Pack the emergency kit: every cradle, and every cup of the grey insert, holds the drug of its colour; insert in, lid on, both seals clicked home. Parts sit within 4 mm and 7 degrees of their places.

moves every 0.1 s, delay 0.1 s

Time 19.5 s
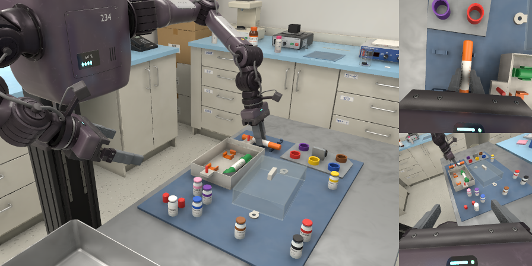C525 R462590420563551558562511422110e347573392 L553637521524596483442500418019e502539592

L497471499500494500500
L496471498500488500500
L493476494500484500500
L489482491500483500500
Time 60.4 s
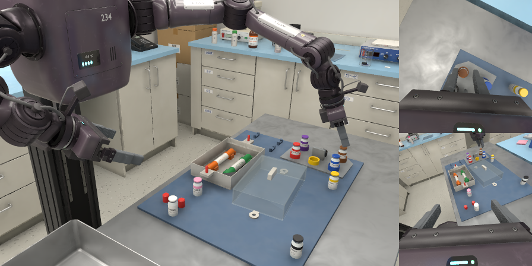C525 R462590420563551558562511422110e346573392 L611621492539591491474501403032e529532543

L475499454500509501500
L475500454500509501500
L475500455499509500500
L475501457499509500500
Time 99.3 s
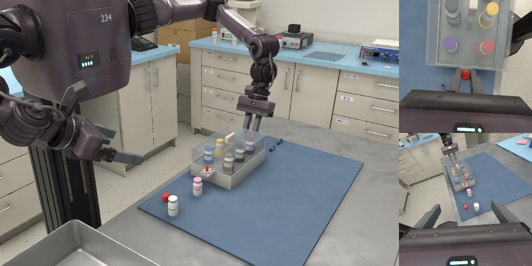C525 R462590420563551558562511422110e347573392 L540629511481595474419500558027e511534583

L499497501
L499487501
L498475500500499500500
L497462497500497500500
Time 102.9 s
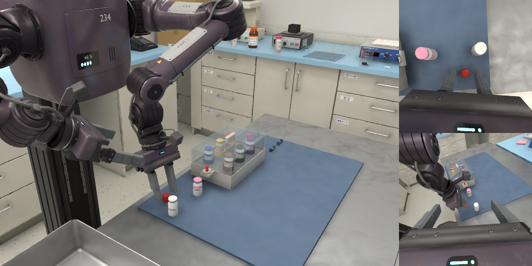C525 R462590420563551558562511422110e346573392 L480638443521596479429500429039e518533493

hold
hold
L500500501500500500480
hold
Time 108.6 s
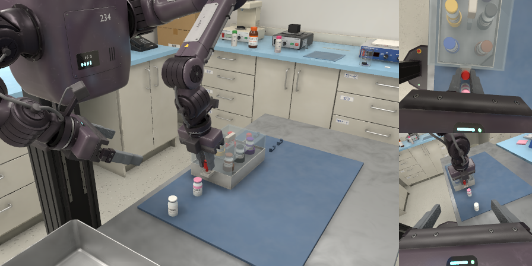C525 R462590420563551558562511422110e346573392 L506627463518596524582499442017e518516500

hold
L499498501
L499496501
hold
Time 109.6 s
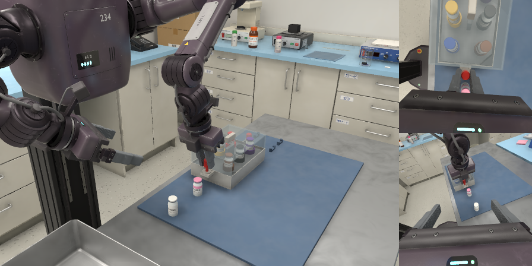C525 R462590420563551558562511422110e346573392 L506626463518596524582499442017e518515500

hold
L500500502
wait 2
L500494502
L500490502
L500488501e497491501
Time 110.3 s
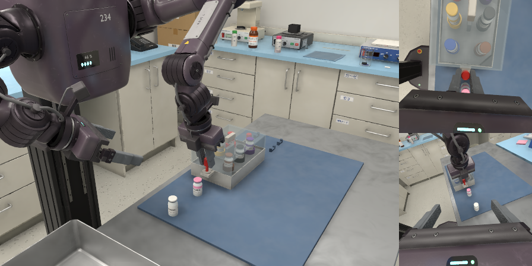C525 R462590420563551558562511422110e346573392 L507625463518596524582499442017e518515501

L499489501
L499491501
L500494501
hold
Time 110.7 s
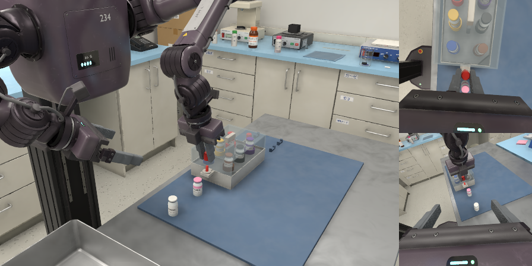C525 R462590420563551558562511422110e346573392 L506621463518596524582499442017e517511502

L500499502
hold
hold
L500507501500500499500
L499515501
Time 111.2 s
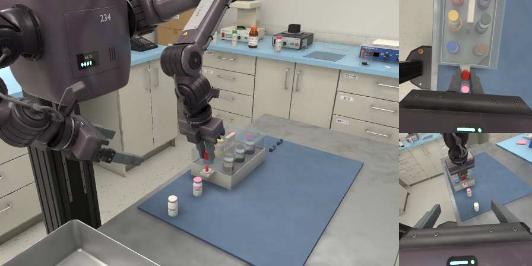C525 R462590420563551558562511422110e346573392 L507621463518596524582499442017e517511502

L499516501501500499500
L500512501
L500510501
L500509502499500500500
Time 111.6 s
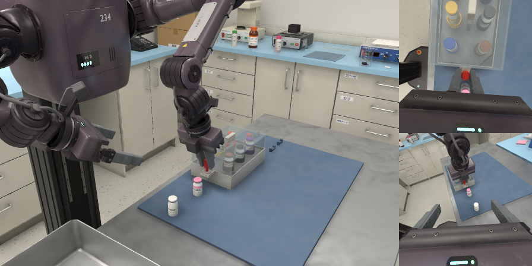C525 R462590420563551558562511422110e346573392 L506628463519595525582499442017e517516498

L499506502
L500504501500500500510
hold
hold
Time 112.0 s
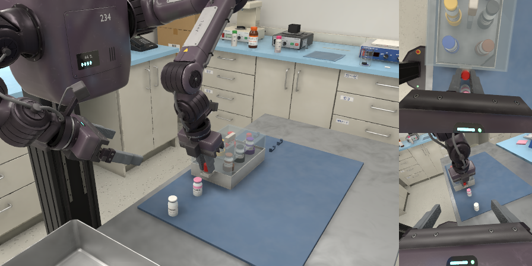C525 R462590420563551558562511422110e346573392 L506629463519595525582499442019e517517498

hold
L500497502
L500485503
L501474503
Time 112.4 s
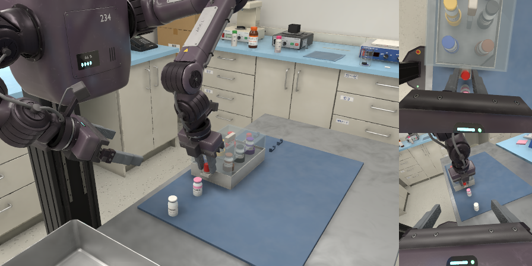C525 R462590420563551558562511422110e346573392 L507629463519595525582499442027e518517498

L500481503
L500493502
hold
L500500501500500500479
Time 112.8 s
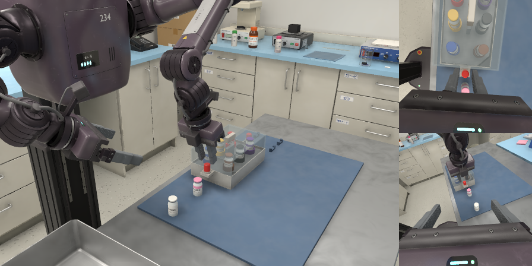C525 R462590420563551558562511422110e346573392 L507622464519595525582499442027e518513501

hold
hold
hold
hold
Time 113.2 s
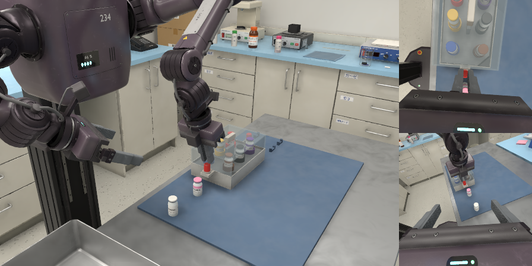C525 R462590420563551558562511422110e346573392 L507622464519595525581499442002e518513501

hold
hold
L500503501e499499498
L500506502
L500507502
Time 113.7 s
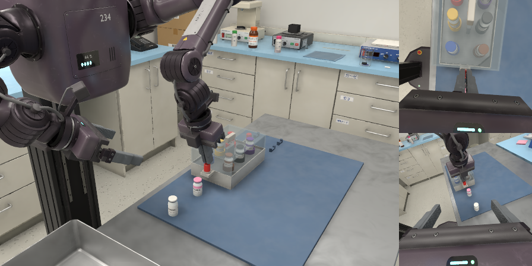C525 R462590420563551558562511422110e346573392 L507624464519595525582499442002e517513500

L500509502
L501512503
L502515503
L502515504
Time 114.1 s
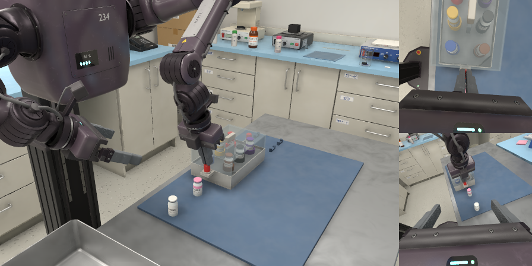C525 R461590420563551558562511422110e347572392 L507624464520595524582498442002e518514500

L501514503
L501508502
L500502502
L500497502
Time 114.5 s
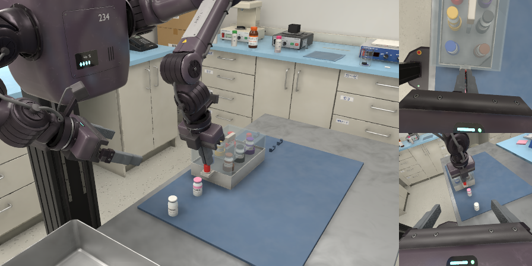C525 R462590420563551558562511422110e347573392 L507624464519595525582499442002e518514500

L500493501499500500525
L498493501
L498496502
hold
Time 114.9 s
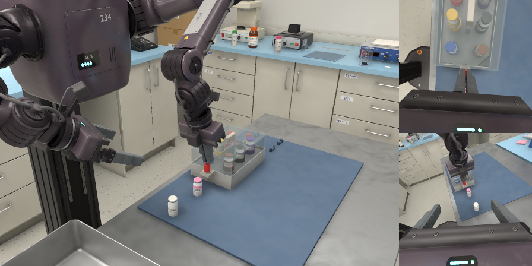C525 R462590420563551558562511422110e346573392 L507622464519595524581499442009e518512501

hold
hold
L500501501
L499508500
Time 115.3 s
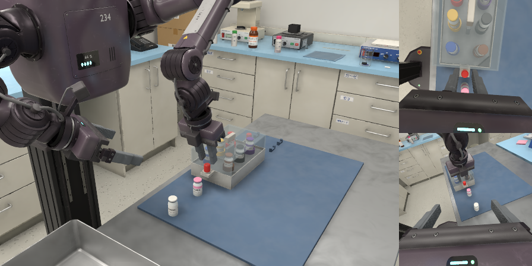C525 R462590420563551558562511422110e346573392 L507623464519595524582499442027e518512501

L498515499
L498514500
L499508501500500500500
hold
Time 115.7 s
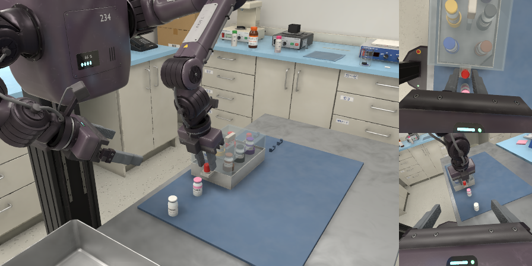C525 R462590420563551558562511422110e346573392 L506628463519595524582499442027e518516499

L500501502
L500500501500500500484
hold
hold
hold
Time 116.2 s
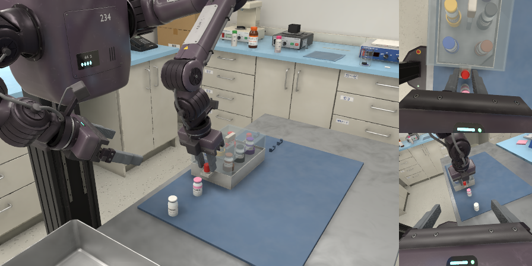C525 R462590420563551558562511422110e346573392 L507628463519595525582499442019e518516499

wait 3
L500498501
L500496501
hold
hold
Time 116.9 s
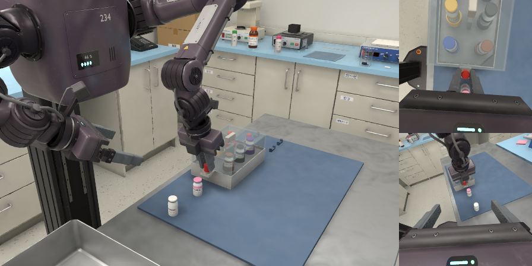C525 R462590420563551558562511422110e346573392 L507628463518595525582499442017e518516499

hold
L499500502
L499501502500500500510
hold
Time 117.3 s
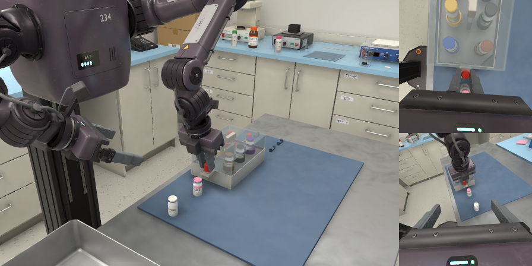C525 R462590420563551558562511422110e346573392 L507628463518595524582499442017e518516499

hold
hold
L500498501
L500490501e497491500
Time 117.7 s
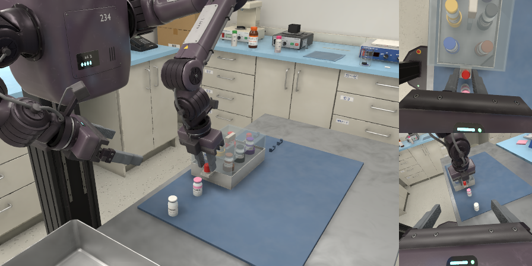C525 R462590420563551558562511422110e346573392 L506628463518595524582499442027e518516499

L499478501500500500516
L499464501
L498455500500500500529e489465510
L496452497e479456506
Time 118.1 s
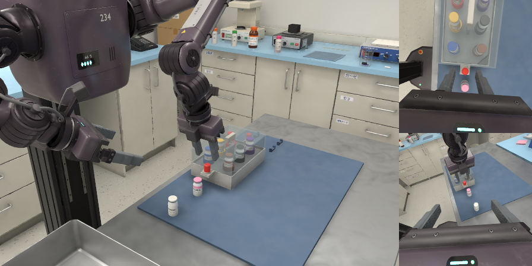C525 R462590420563551558562511422110e346573392 L506613463518595524582499442057e515505503

L492455492e475461501
L487471485e480480491
L484489481
L490498487
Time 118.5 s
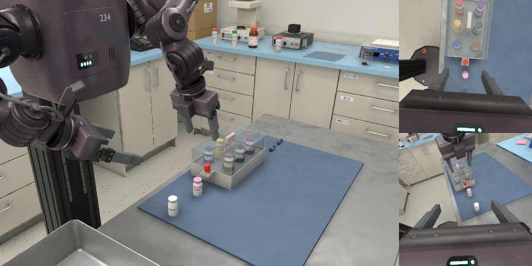C525 R461590420563551558562511422110e346573392 L502600458519595524582499442070e508494502

hold
L500500502
hold
hold
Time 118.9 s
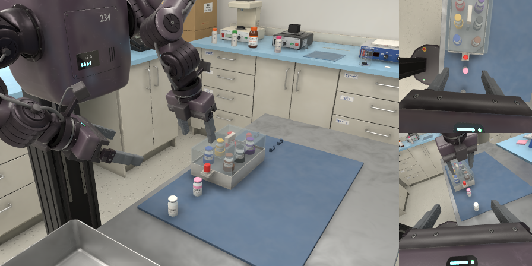C525 R462590420563551558562511422110e347573392 L500601455518595525582499442070e506495499

hold
hold
hold
hold
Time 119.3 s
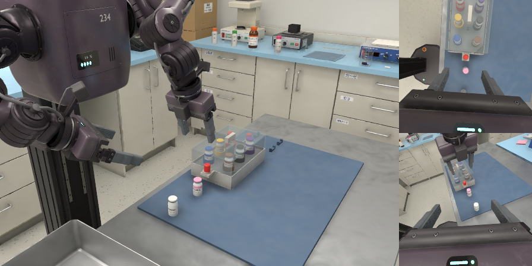C525 R462590420563551558562511422110e346573392 L500601455518595525582499442070e506495499

hold
hold
hold
hold
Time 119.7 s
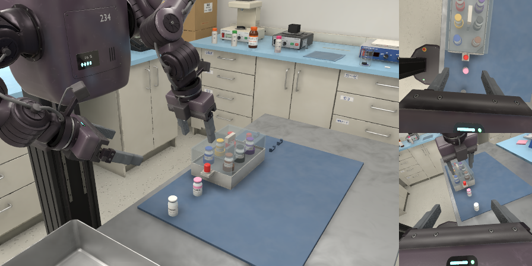C525 R462590420563551558562511422110e346573392 L500601455518595525582499442070e506495499

hold
hold
hold
hold
